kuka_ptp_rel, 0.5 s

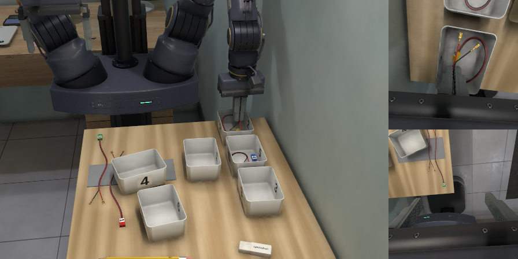R joints -24 19 3 80 -19 91 29, 435 -119 292, 0 0 -100, 0 -100 0, 110. L joints 1 18 -12 115 -22 45 6, 389 301 51, 0 0 -100, 6 -100 0, 2. Torso joints 444. Camera 1345 49 659, -82 11 -55, 13 99 1

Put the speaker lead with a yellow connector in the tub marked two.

L: PTP_REL {A1 2.04, A2 2.75, A3 0.96, A4 1.06, A5 -1.32, A6 -3.69, A7 -6.98}
L: GRIP(4.8)
